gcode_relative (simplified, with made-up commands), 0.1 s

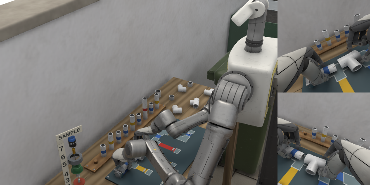R 526 105 37, 5 34 -94, 99 -14 0, 18, tips 14 25 134, 16 69 135, 7 48 68, -11 46 60. L 542 228 32, -3 -21 -98, -99 12 0, 11, tips 15 -31 134, 16 -68 135, 7 -48 67, -11 -47 60. Base. Camera -135 1336 1245, 40 -75 -52, -89 -45 -4

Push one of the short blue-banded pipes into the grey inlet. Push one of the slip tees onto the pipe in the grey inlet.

T1 G91 G1 X0.8 Y4.8 Z-1.0 A0.0 B0.0 C0.0 S2.4
T2 G91 G1 X0.4 Y3.5 Z0.5 A-1.2 B0.3 C-0.1 S0.0
